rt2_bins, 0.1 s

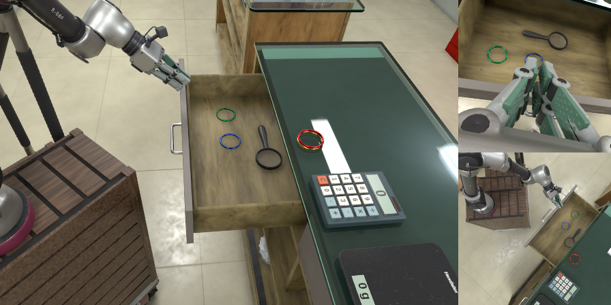R 342 475 227, 56 46 -69, 63 -78 -1, 6. Camera 937 -114 839, -39 56 -73, 78 62 6

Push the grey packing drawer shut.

0 112 125 123 129 127 131 255
